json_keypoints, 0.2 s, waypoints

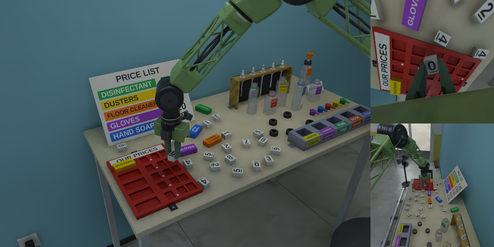R 952 145 880, -1 0 -100, -93 36 1, 24. Base. Camera 787 985 1540, 12 -84 -52, -99 -13 -2
{"arm": {"points": [953.5, 145.1, 999.9, 973.1, 137.1, 879.7, 931.6, 153.3, 880.2]}, "base": [0.0, 0.0, 0.000]}

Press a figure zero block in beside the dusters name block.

{"arm": {"points": [987.6, 137.5, 998.9, 997.5, 136.8, 878.9, 977.5, 137.3, 879.0]}}
